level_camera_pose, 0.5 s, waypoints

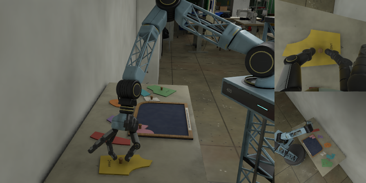R -60 641 1009, -10 92 -39, -99 -11 1, 29, tips 0 -27 176, 30 125 157, 0 25 178, -30 125 157. Camera 681, 0 34 94, 100 -1 0
R485660502490592461401489501029t500500500i500500500m500500500r500500500

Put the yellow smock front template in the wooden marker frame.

R485662502489592462401489501028t500502500
